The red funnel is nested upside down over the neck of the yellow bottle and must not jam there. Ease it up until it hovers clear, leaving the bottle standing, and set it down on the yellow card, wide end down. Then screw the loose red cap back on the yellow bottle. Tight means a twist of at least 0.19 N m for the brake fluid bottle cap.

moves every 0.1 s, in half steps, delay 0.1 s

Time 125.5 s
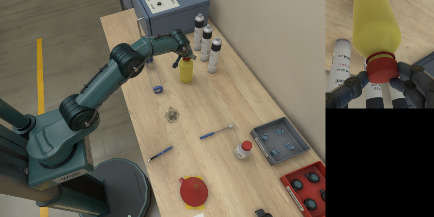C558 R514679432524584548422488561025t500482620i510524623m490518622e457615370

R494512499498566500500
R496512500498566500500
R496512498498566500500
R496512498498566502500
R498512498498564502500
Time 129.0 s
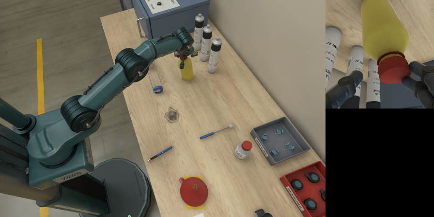C558 R513678432510586551402499520047t500474623i510540623m490532622e463624367

Rt500506500i500499500
Rt500506500i500500501
R498510498t500506500
R498514500t500506500
R500520500t500506500
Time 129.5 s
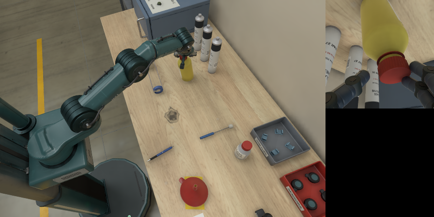C558 R513678432510585551402499520039t500483622i510541623m490533622e463624367

R500522500t500506500i500501500m500501501
R500524500496502498500t500506500
R500524500496510498500t500506500
R500522498494522499500t500506500i500501500
R500522498494540499500t500506500m500499502
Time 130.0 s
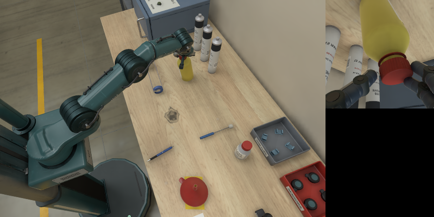C558 R513679432512585551403499525033t500491623i510542623m490535621e462622368

R500522500494558497500t500507496i500493500m500492502
R498522500494568497500t500517489i500482499m500482500
R498522498494572497500t500525480i500472496m500471496
R498522498494572499500t500527478i500471495m500469495
R500522498494574499500t500527478i500470494m500468494
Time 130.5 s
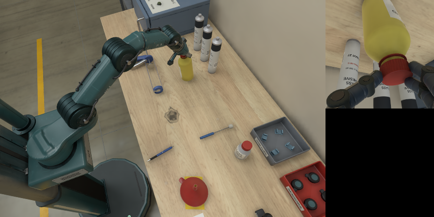C558 R513679433534585540427498568025t500497620i510539623m490535621e454615373

R500522496492572499500
R501522494492568499500
R503522492492554499500
R501520492490536499500
R501520492490518499500
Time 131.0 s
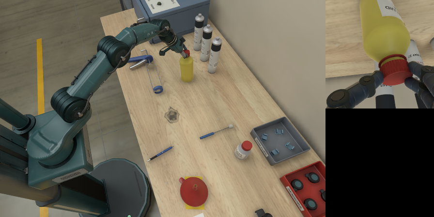C558 R513679433550586514480496598024t500498620i510538623m490535621e447625384

hold
hold
hold
R497514490494502501500
R499508492496502502500
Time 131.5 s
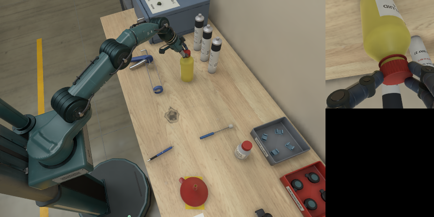C558 R513679433551586511484496599024t500498620i510538623m490535621e447625384

R499504494496500500500
R499498494496500500500t500521485i500478497m500475496
R497496492498502500500t500508496i500492500m500491500
R499494492t500499500i500501500m500501500
R497494494498500498500t500498500i500502500m500503500
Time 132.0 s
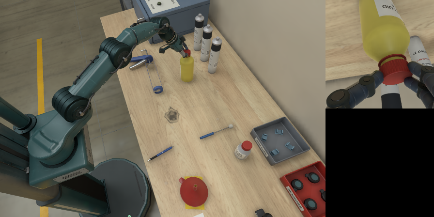C558 R513679434550586512484496599024t500498620i510538623m490535622e446624384

Rt500498500i500503500m500504500
Rt500497499i500503500m500506500
Rt500477501i500512500m500514501
Rt500463500
R498500496t500459498i500507500m500507501
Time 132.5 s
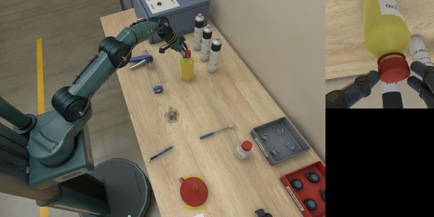C558 R513678433551586511484497599038t500490621i510544623m490541622e446623384

R500500496t500476498i500499499m500499500
R500498496t500496500i500495500m500495500
Rt500506502i500494500m500493500
Ri500494500m500493500
Ri500493500m500493500
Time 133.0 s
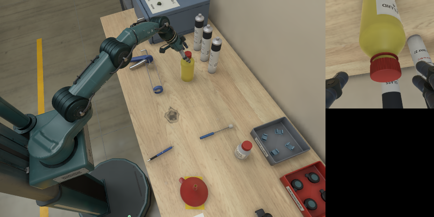C558 R514678434551586511484497599071t500459622i510546623m490543623e446624384

Ri500493500
Ri500494500
hold
hold
R497498494
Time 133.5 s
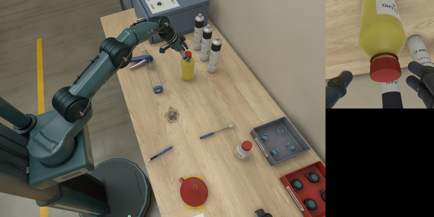C558 R514678434551586511484497599063t500461622i510538623m490538623e446624384

hold
hold
hold
R500502496500490500500t500506500i500495500m500495500e500504500
R502504498498476502500t500509500e507502495
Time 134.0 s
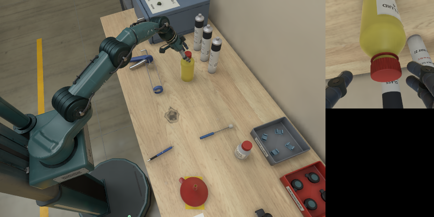C558 R514678433551586511483497599062t500461622i510538623m490538623e446624384

R502506502498458504500i500495500m500495500
R506506503496442504500t500504500i500495500m500495500
R506504499496436504500t500504499i500495500m500495500
R502500496496438504500t500514496i500488498m500488498
R498498496496452502500t500505499i500497500m500497500
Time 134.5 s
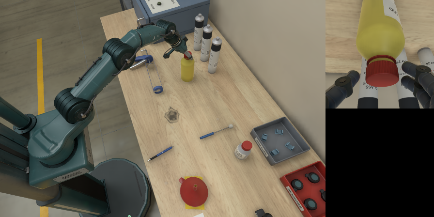C558 R515680435538588529441499581045t500470622i510530623m490530623e453622377

R496498496498466500500t500497500i500501500m500501500
R496498496500482500500t500492502i500504501
Rt500502501i500496500m500496500
Rt500504500i500495500m500496500
Rt500505500
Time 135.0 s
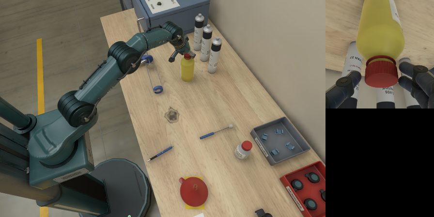C558 R515680435531588535425500566039t500473622i510527623m490527623e455623375

Rt500505500i500495500m500496500
Ri500495500m500496500
Rt500499500i500501500m500499500
Rt500513496i500490497m500491498
Rt500526489i500480493m500481494
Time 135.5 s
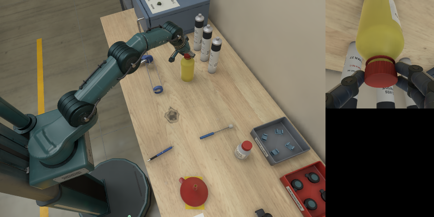C558 R515680435531588535425500567033t500476622i510524623m490524623e456623375

Rt500535481i500472488m500473489
Rt500532482i500472489m500473489
Rt500533481i500471488m500472488
Rt500532482
hold
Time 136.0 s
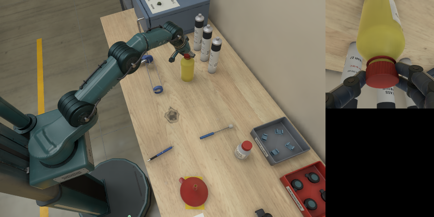C558 R515680435531588535425500567028t500480621i510523622m490523623e456623375

hold
hold
R498496496500500500500
hold
R496496498
hold
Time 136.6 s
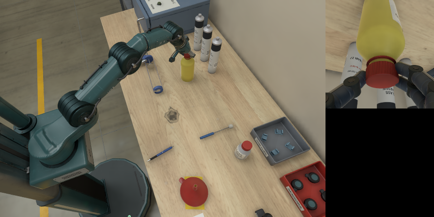C558 R515680435531589535425500567028t500480621i510523622m490523623e456623375

R496496496
hold
R497490494
R497482494
R491480489
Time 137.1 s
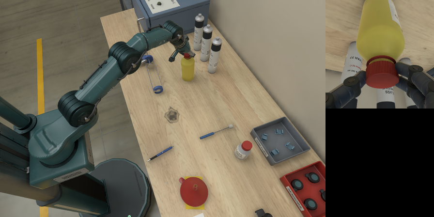C558 R515679435531589535425500567028t500480621i510523622m490523623e456623375

R478486476
R467490465
R464492458
R468496461
R475498467
